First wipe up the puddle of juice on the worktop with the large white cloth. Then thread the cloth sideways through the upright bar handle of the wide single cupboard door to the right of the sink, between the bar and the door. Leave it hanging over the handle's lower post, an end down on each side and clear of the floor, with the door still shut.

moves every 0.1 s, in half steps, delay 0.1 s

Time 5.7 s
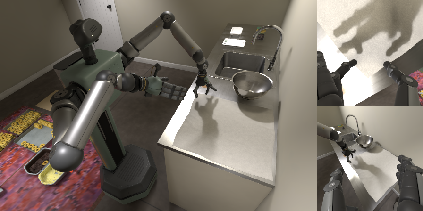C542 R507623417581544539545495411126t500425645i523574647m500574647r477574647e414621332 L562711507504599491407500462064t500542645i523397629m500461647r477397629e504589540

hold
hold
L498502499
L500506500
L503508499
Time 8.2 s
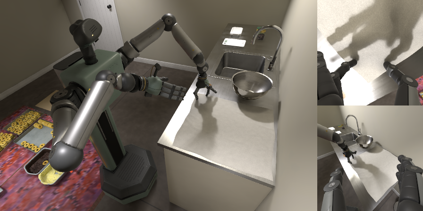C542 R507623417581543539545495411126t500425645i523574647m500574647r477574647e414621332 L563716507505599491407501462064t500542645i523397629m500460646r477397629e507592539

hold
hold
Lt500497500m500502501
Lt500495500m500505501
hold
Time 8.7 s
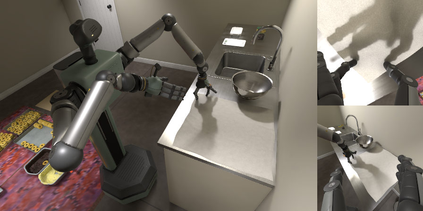C542 R507623417581543539545495411126t500425645i523574647m500574647r477574647e414621332 L563716507505599491407501462063t500541645i523397629m500461646r477397629e507592539

Lt500495500m500505500
L496504500500500500500t500495500m500505500
Lt500495500m500505500
Lt500495500m500505500
L497502501t500495500m500505500
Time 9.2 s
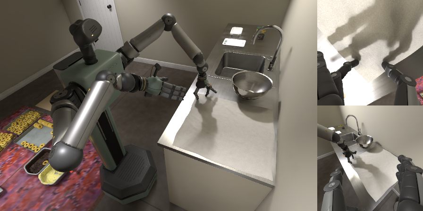C542 R507623417581543539545495411126t500425645i523574647m500574647r477574647e414621332 L563716506505599491407501462054t500537645i523397629m500466647r477397629e507592539

Lt500495500m500505500
L497504501t500495500m500505500
Lt500494499m500505500
Lm500505500
Lt500494500m500505500
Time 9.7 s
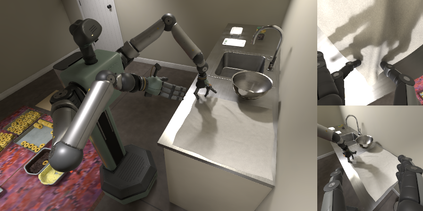C542 R507623417581543539545495411126t500425645i523574647m500574647r477574647e414621332 L563716506505599491407501462043t500533645i523397629m500472646r477397629e507592539

Lt500495500m500505500
L497502503t500495500
Lt500495500m500505500
Lt500495500
L497504501500500500500t500495500m500504500
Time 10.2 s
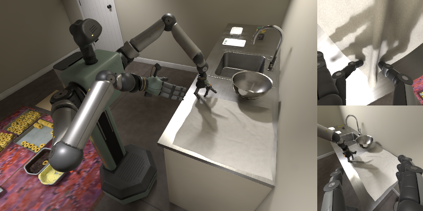C542 R507623417581544539545495411126t500425645i523574647m500574647r477574647e414621332 L563716506505599490407501462033t500529645i523397629m500478646r477397629e507592539

Lt500495500m500504500
L499504502t500495500m500504500
Lt500494500m500504501
L498504504m500504500
L498504504500500500500t500494499m500505500
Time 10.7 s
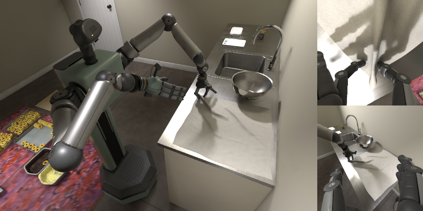C542 R507623417581543539545495411126t500425645i523574647m500574647r477574647e414621332 L563716506504599490407500462024t500524645i523397629m500483647r477397629e507592539

L497504503t500494500m500505500
Lt500494500m500505500
Lm500504500
Lt500494500m500505500
Lt500494499m500505500
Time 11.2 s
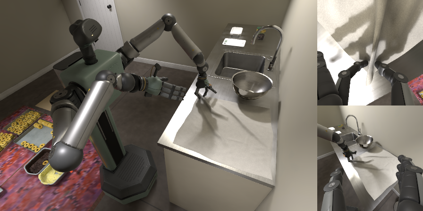C542 R507623417581543539545495411126t500425645i523574647m500574647r477574647e414621332 L563716506504599490407500462013t500520646i523397629m500489646r477397629e507592539

L499504502500500500500t500494499m500505500
Lt500494499m500505500
L497502501t500495500m500505500
Lt500495500m500505500
L497504503t500495500m500505500
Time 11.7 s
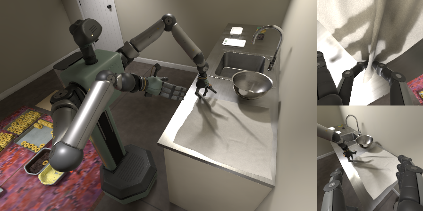C542 R507623417581544539545495411126t500425645i523574647m500574647r477574647e414621332 L563716506504599490407499462001t500514645i523397629m500496647r477397629e507592539

L497504503t500494500
Lt500496499m500501499
Lt500485494i500503502m500520489r500503502
L497504503t500471483i500506505m500540470r500506505
Lt500460471i500506505m500552448r500506505
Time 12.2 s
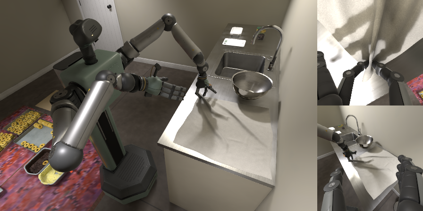C542 R507623417581543539545495411126t500425645i523574647m500574647r477574647e414621332 L563716506504599490407499462000t500513646i523400631m500496647r477400631e506592539

Li500506505m500552447r500506505
Li500506505m500552448r500506505
Li500507505r500507505
Li500507504r500507504
Li500507504r500507504
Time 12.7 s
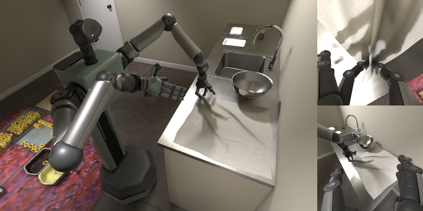C542 R507623417581544539545495411126t500425645i523574647m500574647r477574647e414621332 L563716506504599490407499462000t500512645i523409638m500495647r477409638e506592539

L499494502500498500500i500507504r500507504
L503482503498492499500i500507504r500507504
L510466508495484496500i500507504r500507504
L514448514492478492500t500464475i500507504m500549454r500507504
L520446525489474489500t500468480i500507503m500545464r500507503
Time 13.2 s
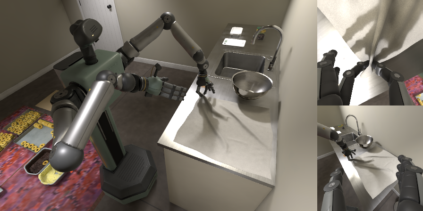C542 R507623417581544539545495411126t500425645i523574647m500574647r477574647e414621332 L565709508508599487412501453000t500512645i523419644m500495647r477419644e503590544

L529460544487470488500t500473485i500507503m500539473r500507503
L537478563487466488500t500479489m500532480
L543492574486466488500m500531481
L543498578486468488500i500499500r500499500
L541498580487470488500
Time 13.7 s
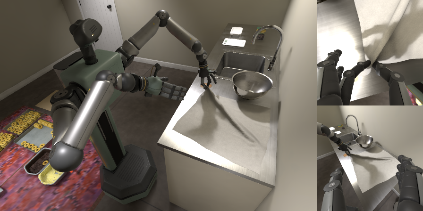C542 R507623417581544539545495411126t500425645i523574647m500574647r477574647e414621332 L576704524524595479430501428000t500513645i523425646m500496647r477425646e496593561

L540500577489472489500i500498499r500498499
L535500573493474491500e493534532
L533500568494478493500i500499499r500499499
L530498564496480494500
L527498561498482495500
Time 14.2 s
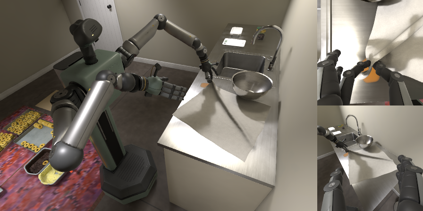C542 R507623417581544539545495411126t500425645i523574647m500574647r477574647e414621332 L587704544535591479449500414000t500513645i523423645m500496647r477423645e493601570

L527498561500484496500
L526500558500486496500
L524498557500486496500
L521498559500484496500
L519498560500484496500
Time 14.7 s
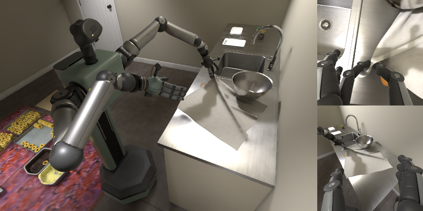C542 R507623417581544539545495411126t500425645i523574647m500574647r477574647e414621332 L595704561542589483462500407000t500513645i523423645m500496647r477423645e494606572

L517496559499486497500
L515496558499486497500
L512496559500484496500
L508496560502486496500
L504496558502486496500
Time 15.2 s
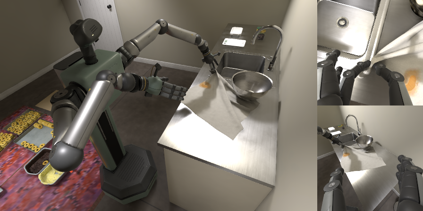C542 R507623417581544539545495411126t500425645i523574647m500574647r477574647e414621332 L600704577546588489475500403000t500513645i523423645m500496647r477423645e495610573

L502496557500486496500
L500496558499486497500
L497496559501486498500
L496494557502488496500
L494494556502488496500
